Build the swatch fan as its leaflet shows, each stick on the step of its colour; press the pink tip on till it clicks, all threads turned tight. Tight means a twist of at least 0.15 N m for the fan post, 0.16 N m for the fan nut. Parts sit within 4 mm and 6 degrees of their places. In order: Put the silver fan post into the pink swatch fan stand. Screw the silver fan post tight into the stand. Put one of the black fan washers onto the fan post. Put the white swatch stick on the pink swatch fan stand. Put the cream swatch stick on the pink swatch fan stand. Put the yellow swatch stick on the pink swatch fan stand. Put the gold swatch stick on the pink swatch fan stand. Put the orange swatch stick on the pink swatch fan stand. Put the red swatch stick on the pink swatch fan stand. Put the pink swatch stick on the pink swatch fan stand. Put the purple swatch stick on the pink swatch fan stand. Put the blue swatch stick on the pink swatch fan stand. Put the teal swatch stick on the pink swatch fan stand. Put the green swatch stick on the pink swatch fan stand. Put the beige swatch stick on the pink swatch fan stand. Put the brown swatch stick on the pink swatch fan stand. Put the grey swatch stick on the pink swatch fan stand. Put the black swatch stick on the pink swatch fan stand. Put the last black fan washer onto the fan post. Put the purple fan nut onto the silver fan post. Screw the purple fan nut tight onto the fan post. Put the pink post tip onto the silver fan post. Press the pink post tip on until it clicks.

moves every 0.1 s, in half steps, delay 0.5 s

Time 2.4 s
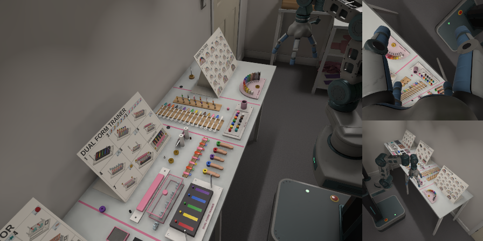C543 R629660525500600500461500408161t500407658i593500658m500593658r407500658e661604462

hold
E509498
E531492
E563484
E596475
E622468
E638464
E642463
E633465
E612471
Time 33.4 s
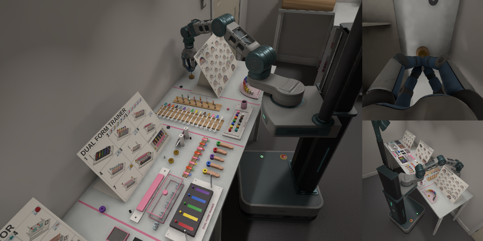C543 R498721609500600500468500595002t500490657i510500658m500511657r490500658e545631559

R493444483
R484432460498496499500
R474432436498494499500
R467440418500492500500t500509496i486500492m500486492r514500492
R467450411500490500500t500510495i484500491m500484491r516500491
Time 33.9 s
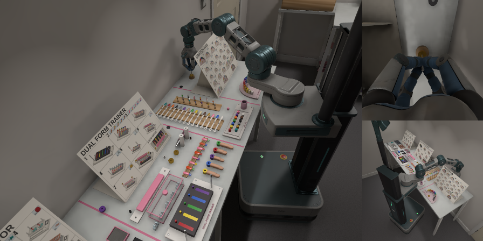C543 R498717608500600500468500595000t500490657i510500657m500510657r490500657e545629558

R468456407500486500500t500511494i482500489m500482489r517500490
R467462404498482499500
R468468399498476499500t500510494i484500490m500484490r515500491
R471474399498472499500t500507496i488500493m500487493r512500493
R477478396500464500500
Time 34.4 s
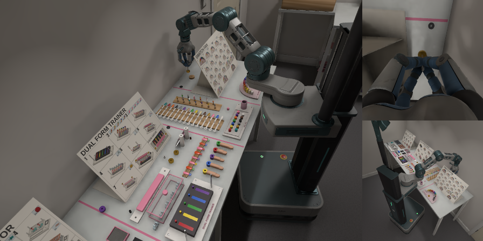C543 R492702594500600500463500593000t500490657i510500657m500510657r490500657e545620549

R483484395500456500500
R494488398498448499500t500508496i487500493r513500493
R507494403498440499500i488500493r512500493
R526498414500434500500t500509496i486500492m500485492r514500493
R546500427500434500500t500510494i484500490m500484490r515500491
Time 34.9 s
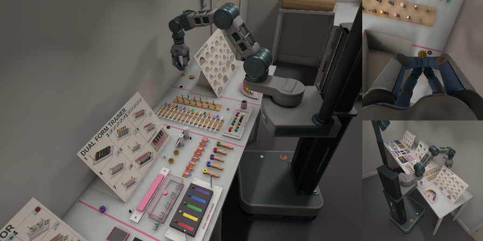C543 R485693567500600500444500583000t500490657i510500657m500510657r490500657e545610533

R568500445498436499500t500511494i482500489m500482489r517500490
R588500462498436499500
R602498474498440499500
R608498485498448499500e598480500
R609498498500454497500e601488502
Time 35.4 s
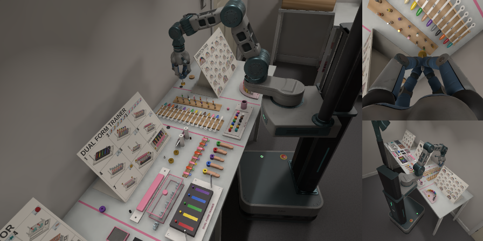C543 R489691540500600501407499537000t500491657i510500657m500510657r490500657e553601517

R610498506500458497500e600494500
R608498510498462499500
R607498514498464499500
R608500520500464497500
R607502521500466497500
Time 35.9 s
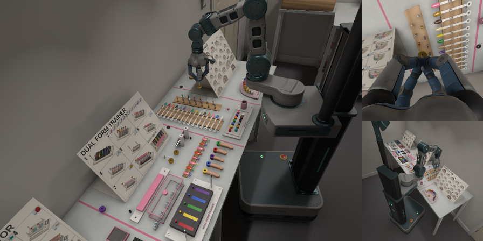C543 R512691533499600500401499490000t500491657i509500657m500509657r490500657e572595515

R602502522500470497500e596516506
R590502524501472498500e592508533
R584504527498474499500e587500546
R589506530498474499500t500507496i488499493m501487493r511499493e583496539
R596510533500470500500t500508496i487499493m501486492r512499493e581494520
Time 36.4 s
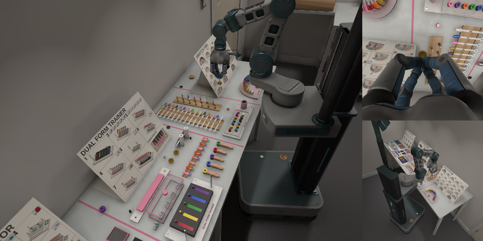C543 R541691537499600500411499455000t500491657i509500657m500509657r490500657e600596514

R598512537500468500500t500509495i485499492m501484491r514499492e573492504
R598516542500468497500t500511494i484499490m501483489r516499490e559492493
R594518544501470498500i483499490m501482489r517499490e545494485
R588522545500472500500i483499490m501482489r517499490e532490486
R576524541500476500500i483499490m501482489r517499490e519490494
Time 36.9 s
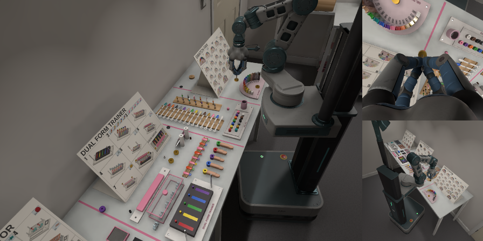C543 R568693546499600500428500431000t500490657i510500657m500510657r490500657e630597522

R565526536501480498500e509494501
R548526529501484498500e503496507
R534528521500488500500
R520524514502492501500
R508516506
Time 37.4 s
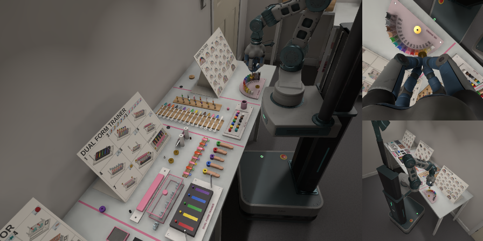C543 R592699557500600499449499414000t500491657i509500657m500509657r490500657e640595520

R502508501t500510495i486499492m501485491r514499492
Rt500508496i488499493m501487493r511499494
R500500500i488499493m501487493r511499494
Ri488499494m501487493r511499494
Ri488499494m501487493r511499494
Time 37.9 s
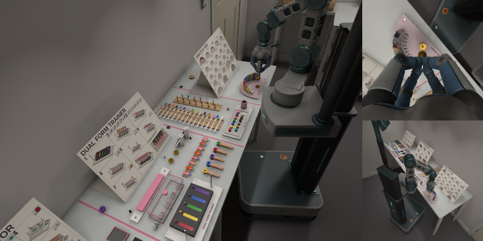C543 R600705562500600500457500409000t500491657i509500657m500509657r490500657e639594522

hold
R500500500i488499493m501486493r511499494
R500506500
R501516498
R500528497
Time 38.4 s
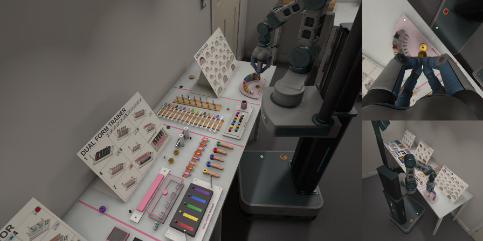C543 R601705562500600500457500410000t500490657i510500657m500510657r490500657e639594522

R500538497e483506525
R500536500t500509495i487499492m501485491r512499493e484508523
R502530497500500500500t500510494i485499491m501484490r514499492e486508517
R497520500t500509495i487499492m501485491r512499493e489506512
R500512500t500508496i488499493m501486492r511499494e495506507
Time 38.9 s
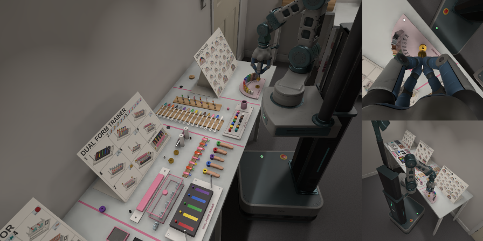C543 R601709562500600500457500410000t500490657i510500657m500510658r490500657e637595524

R502506501i488499493m501486492r511499494
R500502500i488499493m501486492r511499494
Ri488499493m501486492r511499494
Ri488499493m501486492r511499494
Ri488499493m501486492r511499494
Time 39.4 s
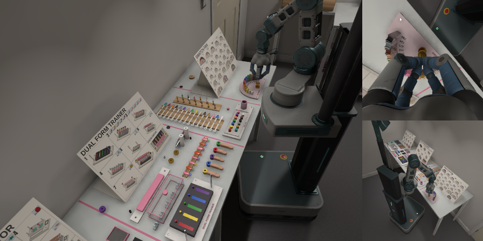C543 R600716562500600500457500410000t500491657i509500657m500509657r490500657e634596528

R500502500i488499493m501486492r511499494
R500506500i488499493m501486492r511499494
R500506500i488499493m501486492r511499494
R500504500i488499493m501486492r511498494
R500504500i488498494m501486492r511498495
Ri488498494m501486492r511498495
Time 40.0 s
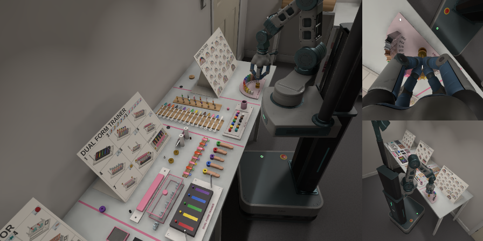C543 R600716562500600500457500410000t500490657i510500657m500509657r490500657e634596528

R500502500i489498494m501486492r511498494
R498502499t500509495i487498492m501485491r512498493
R498504499i488498493m501486492r511498494
R500500500i487498493m501486492r511498494
Rt500510494i485498491m501484490r513498492
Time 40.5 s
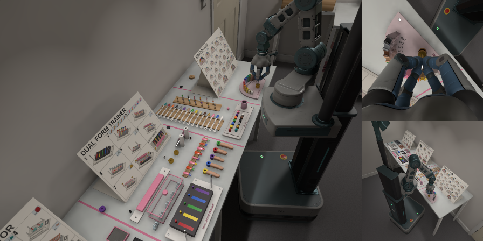C543 R600718562500600500457500410000t500490657i510500657m500509657r490500658e633597529

Ri485498491m501484490r513498492
Ri485498491m501484490r513498492
Ri486498492m501484491r513498493
Ri486498492m501484491r513498493
Rt500510495i487498492m501485491r512498493
R498500499500514500500t500509495i488498493m501487492r510498494
R498500499500538500500i488498493m501486492r510498494
R498500499500564500500t500509496i488498494m501487493r510498495
R498500499500588500500t500510495i487498492m501485491r512498493
R498500499500600500500t500511494i485498491m501483490r514498492
R498500499500604500500t500512493i483498490m501481488r516498491e504504498
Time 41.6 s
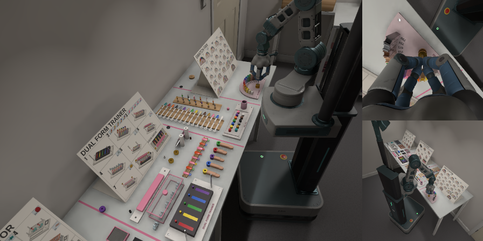C543 R601718562500600500456500410000t500490657i510500657m500509657r490500657e633597530

R498500499500604500500i484498490m501481488r516498491
R498498499500604500500i484498490m501481488r516498491
R498500499500604500500i484498490m501481488r516498491
R498498499500604500500i484498490m501481488r516498491
R500498500499604502500i484498490m501481488r516498491
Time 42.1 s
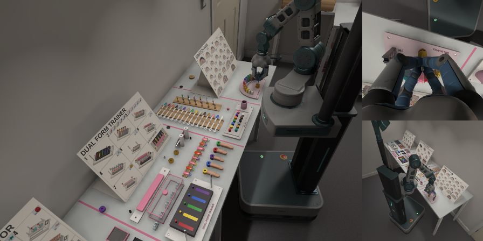C543 R601718562500600500412500452000t500490657i509500657m500509657r490500657e632597530

R500500500499604502500i484498491m501481489r516498491
R498498499500604500500i484498490m501481488r516498491e504504498
R498498499500604500500i484498490m501481488r515498491
R498498499500604500500i484498490m501481488r516498491
R498498499500604500500i484498490m501481488r516498491
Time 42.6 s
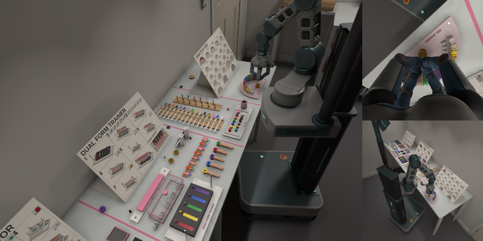C543 R601718562500600500411500545000t500491657i509500657m500509657r490500657e632597529

R498498499500604500500i484498491m501481488r516498491
R500498497500604500500i484498491m501481488r516497491
R498498499500604500500i484498491m501481488r516497491
R498498499500604500500i484497490m501481488r515497491e505502496
R500498497500604500500i484497490m501481488r515497491
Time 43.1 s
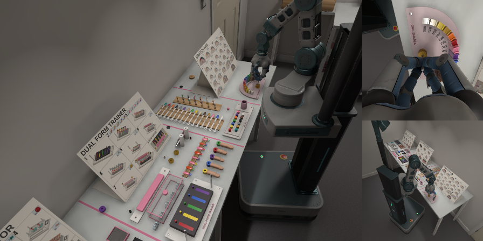C543 R601718562500600500495500600000t500491657i509500657m500509657r490500657e633597529

R500498497502604501500i484497490m501481488r515497491
R498498499500604500500i484497490m501481488r515497491
R498498499500604500500i484497490m501481488r515497491
R498498499500592500500i484497490m501481488r515497491
R498498499502574501500i484497490m501481488r515497491
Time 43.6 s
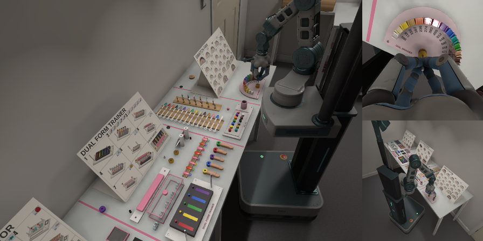C543 R601718562501600500573500569000t500491657i509500657m500509657r490500657e632597530

R498498499502548501500i484497490m501481488r515497491
R498498499500520500500i484497490m501481488r515497491
Ri484497490m501481488r515497491
Ri484497490m501481488r515497491
Ri484497491m501482489r514497492
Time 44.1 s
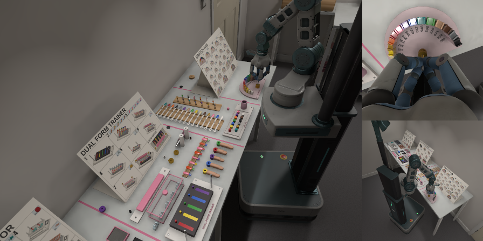C543 R601718562501600500598499483000t500491657i509500657m500509657r490500657e632597530

Rt500506497i492499496m501491495r507499496
Rt500499500i501500500m500501500r499500500
Rt500497500i502500500m500502500r498500500
Rt500496500i504500500m500504500r496500500
Rt500488500i511500500m500512500r488500500
Rt500485500i517500499m500517499r485500500
Ri513500500m500513500
Rt500494501i507500500m500507500
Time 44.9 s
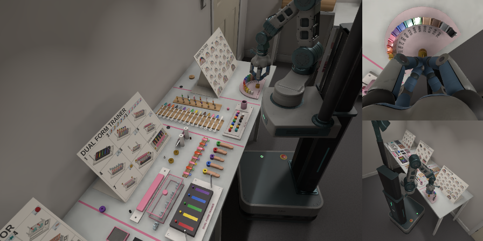C543 R601718562500600500592500462003t500489657i511500658m500511658r489500657e632597530

hold
hold
R500508500
R501520498
R500526500499500502500
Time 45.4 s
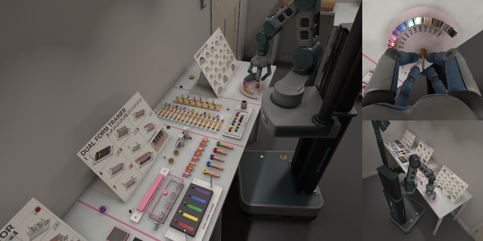C543 R600718562500600500593500462031t500475657i525500657m500525657r476500657e632597529

R500528500e489512519
R500528500e489516516
R501530498e486514517
R500530500e485514518
R500528500e485512519
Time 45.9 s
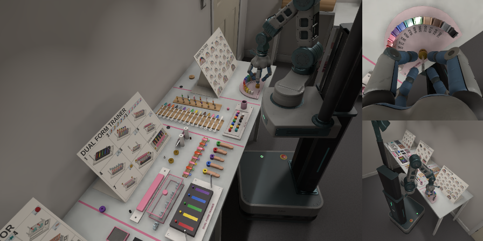C543 R600720562500600500593500462035t500473658i527500657m500527657r473500657e631597531

R500520500502486501500e486506512
R500508500502462501500e495504507
R500502500500434500500
R501500498500412500500
R500500500500400500500
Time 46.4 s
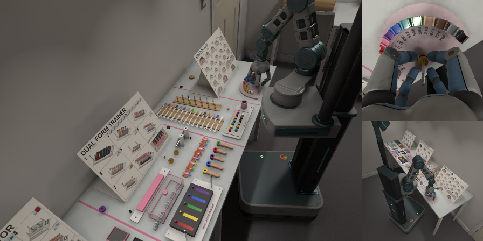C543 R600728562500600499593500462035t500473658i527500657m500527657r473500657e627601536

R500498500502396501500
R500498500502394501500
R500500500501394498500e502502497
R500500500501396498500
R500500500500396500500
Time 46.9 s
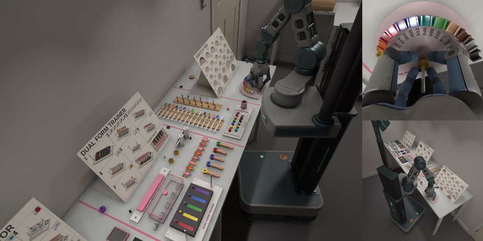C543 R601731562500600500600501506035t500473658i527500657m500527657r473500657e625602538

R499500502500396500500
R499500502500394500500
R500500500500394500500
R501500498500396500500e504502498
R500500500500396500500
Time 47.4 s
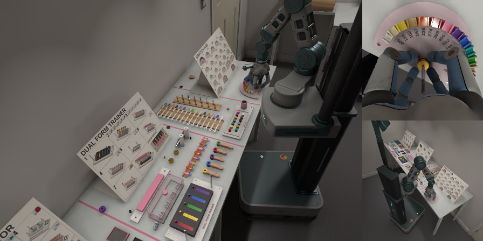C543 R601730562500600500543500590035t500473658i527500657m500527657r473500657e625602538

R500500500500396500500
R498500499500394500500
R498500499502394501500
R500500500502396501500
R500500500501396498500
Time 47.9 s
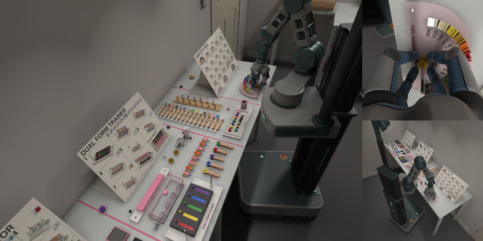C543 R601731562500600500458500591035t500473658i527500657m500527657r473500657e625602538

R500500500501394498500e502502497
R500500500500394500500
R503500500500396500500
R499500502500396500500
R497500500502396501500
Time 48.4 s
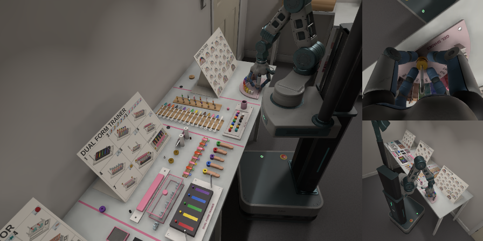C543 R601731562499600500400499507035t500473658i527500657m500527657r473500657e624601538

R500498500502396501500
R501500498501394498500
R501500498501394498500e502502497
R500500500500408500500
R500500500500426500500
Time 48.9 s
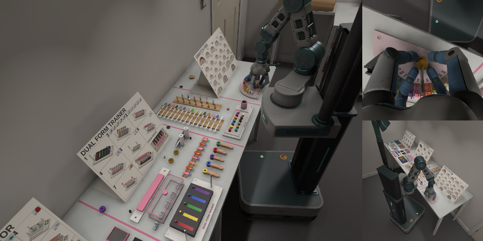C543 R601731562500600499431499428035t500473658i527500657m500527657r473500657e624602538

R499500502500454500500
R500500500502480501500
hold
Re506504495
hold
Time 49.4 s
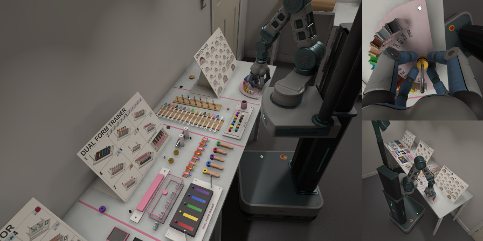C543 R601731561500600500517500401035t500473658i527500657m500527657r473500657e624602538

hold
Rt500502500i499500500m500499500r501500500
Rt500506500i495500500m500495500r505500500
hold
Rt500506500i495500500m500495500r505500500
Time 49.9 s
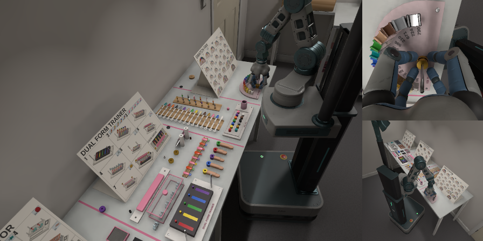C543 R601731562499600500538500407035t500473658i527500657m500527657r473500657e625602537

Rt500506499i495500500m500495500r505500500
Rt500501499i495500500m500495500r505500500
Ri499500500m500495500r505500500
Rt500504498i496500498m500497498r503500498
Rt500508497i492500496m500494496r507500496
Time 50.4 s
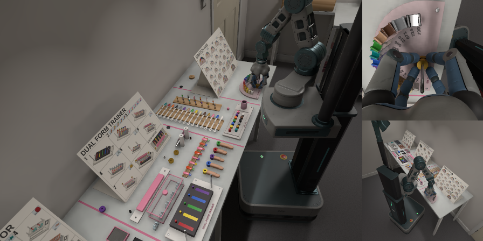C543 R601731562499600500538501407025t500478658i522500657m500522657r478500657e625602537

R500500500t500510496i488500494m500491494r510500494
Rt500508497i491500496m500492496r508500496
R500498500498514499500
R500498500498538499500i491500496
R500500500500566500500
R501498498500588500500i490500495m500491496r509500496
R501498498500600500500t500508497i489500495m500490496r510500496
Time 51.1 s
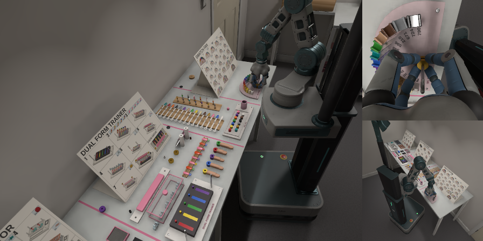C543 R601731562499600500538501407020t500480657i520500657m500519657r481500657e625602537

R500500497500604500500t500509496i488500494m500489495r511500495
R500498497500606500500
R500498497497606500500
R500498497497606500500e506502499
R500498497500604500500
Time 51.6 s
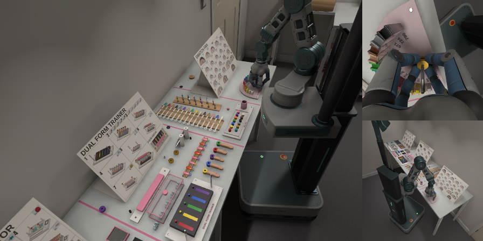C543 R601731562500600500475500403020t500480658i520500657m500520657r481500657e624602538

R500498497500604500500
R500498497497606500500
R500498497499606502500e507502497
R500498497500604500500
R500498497500604500500i488499495r512499494
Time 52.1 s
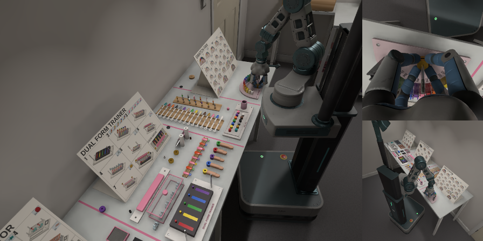C543 R601731562500600501406500466020t500481658i520500657m500519657r481500657e624602538

R498498499497606500500
R498498499499606502500e507500497
R498498499499604502500
R498498499500604500500
R498498499500606500500
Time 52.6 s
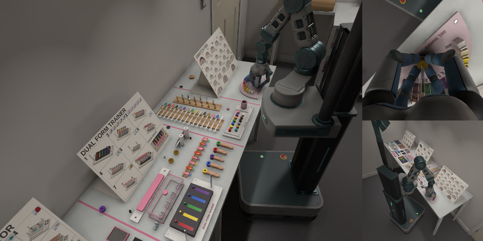C543 R601731562500600501414500550020t500481657i520500657m500520657r481500657e624602538

R498498499500606500500e505500496
R498498499499604502500
R498498499499604502500
R498498499500606500500
R498498499500606500500
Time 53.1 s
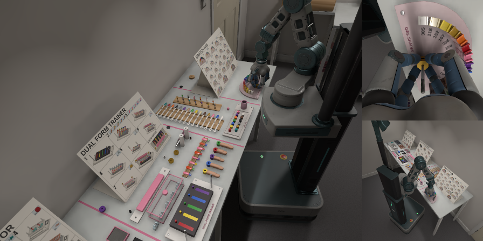C543 R601731562500600500493500600020t500481657i520500657m500520657r481500657e624602538

R498498499500606500500e505502496
R498498499500604500500
R498498499500604500500
R498498499500594500500
R500498500500574500500
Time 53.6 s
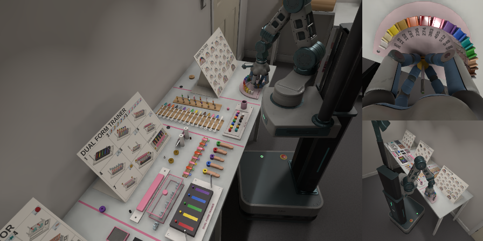C543 R601731562500600500579500562020t500481657i520500658m500520657r481500657e624602538

R500498500500546500500i487499494r511499495
R500498500500520500500
hold
Ri488499494r511499495
Ri487499494r512499495
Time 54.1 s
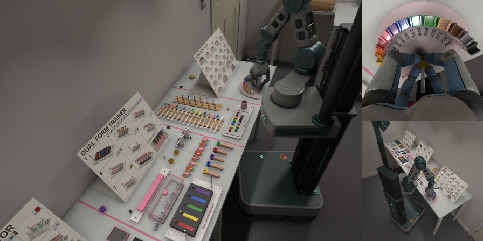C543 R601731562500600500596500470020t500481657i520500658m500520657r481500657e624602538

Rt500508497i487499494r512499495
Ri488499494r512499494
R498496499i487499494r512499494
Ri487499494r512499494
Ri487499494r511499494
Ri487499493r511499494
Ri487499493r511499494e509502494
Ri487499493r511499494
Ri487499493r511499494
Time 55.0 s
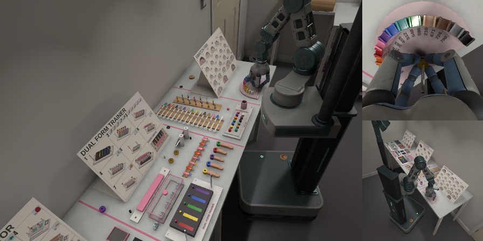C543 R601731562500600500593500462020t500481658i520500658m500520657r481500657e624601538

R500500500i487499493r511499494
Ri487499494r511499494
Ri488499494r511499494
Ri488499494r511499494
Rt500507497i490499496m500491496r509499496
Rt500503499i496500499m500496499r504500499
